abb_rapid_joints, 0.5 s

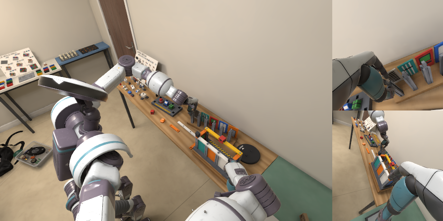R joints 72 122 -49 116 141 -57 -56, 430 -568 344, 0 0 -100, 71 70 0, 119, tips 21 -14 152, 30 130 154, 6 130 154. L joints 125 25 -109 105 53 -79 102, 765 -6 146, 3 2 -100, -97 -25 -4, 20, tips 22 -30 154, 23 -86 155, 9 -54 93. Torso joints 442. Camera 105 -689 1065, 39 62 -68, 78 -61 -11
T_ROB_R: MoveAbsJ [71.8,122.0,-49.4,115.6,140.5,-56.6,-56.2], vmax, fine, tool0;
T_ROB_R: g_MoveTo 119.0;
T_ROB_R: Set_thumb [21.4,-13.7,151.9];
T_ROB_R: Set_index [29.9,129.7,153.6];
T_ROB_R: Set_middle [5.8,130.3,154.5];
T_ROB_L: MoveAbsJ [124.6,25.4,-109.3,104.7,52.9,-78.7,102.5], vmax, fine, tool0;
T_ROB_L: g_MoveTo 19.9;
T_ROB_L: Set_thumb [21.8,-29.9,153.6];
T_ROB_L: Set_index [22.6,-86.0,155.2];
T_ROB_L: Set_middle [8.9,-54.4,93.0];
Set_torso [442.2];

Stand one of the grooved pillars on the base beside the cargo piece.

T_ROB_R: Set_thumb [21.2,-13.5,151.9];
T_ROB_R: Set_index [30.0,129.5,153.6];
T_ROB_R: Set_middle [5.7,130.2,154.5];
T_ROB_L: MoveAbsJ [123.2,25.3,-109.7,104.4,51.3,-78.3,103.1], vmax, fine, tool0;
T_ROB_L: Set_thumb [21.7,-30.0,153.6];
T_ROB_L: Set_middle [8.8,-54.5,93.1];
